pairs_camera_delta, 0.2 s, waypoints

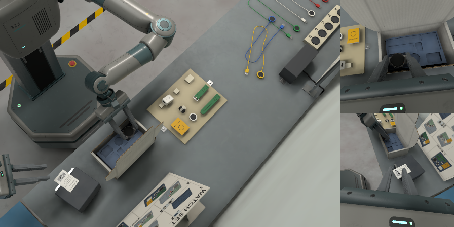R -430 201 1212, 64 4 76, 32 89 -32, 30. L -164 70 1420, 36 69 63, -68 66 -33, 56. Base. Camera 1395, 8 -37 -93

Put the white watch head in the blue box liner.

R: position x=+0 y=+0 z=+0 | L: position x=+0 y=+0 z=+0 rotation rx=+0.1 ry=-0.1 rz=+0.0 grip=+14 | base forward=+0 left=+0 turn_left=+0.0
